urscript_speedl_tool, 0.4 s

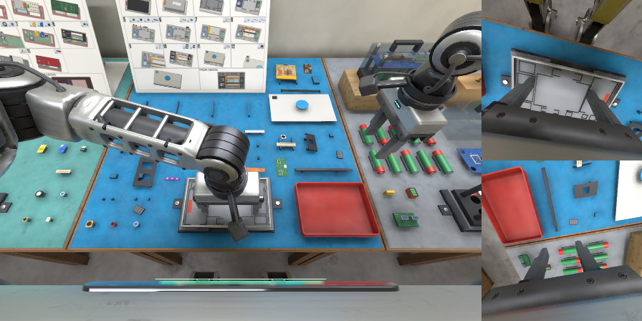R 290 362 273, -1 100 0, -5 0 100, 52. L -23 447 160, 0 100 0, -100 0 0, 102. Base. Head 0 58. Camera 473, 0 85 53, 100 0 0

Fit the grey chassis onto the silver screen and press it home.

speedl(in_tool([0.000, 0.000, 0.000, 0.00, 0.00, 0.00]), a=5) # right
rq_move(134) # right
speedl(in_tool([0.000, 0.000, 0.000, 0.01, 0.00, 0.00]), a=5) # left
rq_move(0) # left
set_base([0.000, 0.000, 0.000])
set_head([0.00, 0.00])
